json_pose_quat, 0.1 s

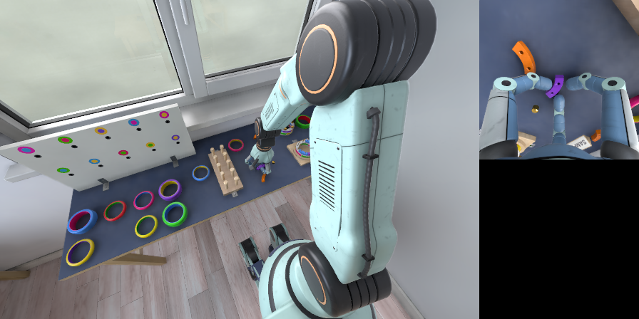R 365 -54 4, -1 0 -100, 99 11 0, 26, tips 0 -21 132, 18 10 132, -18 10 132. Base. Camera 43 183 640, 51 -22 -83, -39 -92 0
{"arm": {"position": [0.365, -0.054, 0.004], "rotation": [0.004, -0.667, -0.745, 0.000], "gripper": 0.026, "thumb": [0.000, -0.021, 0.132], "index": [0.018, 0.010, 0.132], "middle": [-0.018, 0.010, 0.132]}, "base": [0.000, 0.000, 0.000]}

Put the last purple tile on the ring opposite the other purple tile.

{"arm": {"gripper": 0.024, "thumb": [0.000, -0.018, 0.132], "index": [0.016, 0.009, 0.132], "middle": [-0.016, 0.009, 0.132]}}
